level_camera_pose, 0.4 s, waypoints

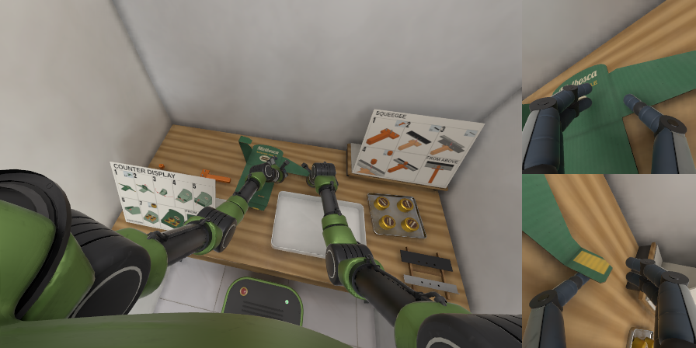R 288 862 553, 42 61 67, 55 -76 35, 48, tips 0 -33 145, 12 32 146, -12 31 146. L 91 890 612, 18 54 82, 72 50 -49, 44, tips 0 29 145, 12 -32 147, -12 -32 147. Base. Head 12 58. Camera 922, 0 85 53, 100 0 0
R572716388542561567555424535048t500500500i500500500m500500500 L523722403518554582572550451044t500500500i500500500m500500500 B500500500 E500500

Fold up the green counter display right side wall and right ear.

R561714393512561578546427550048 L522724403517555582571550451050t500507502
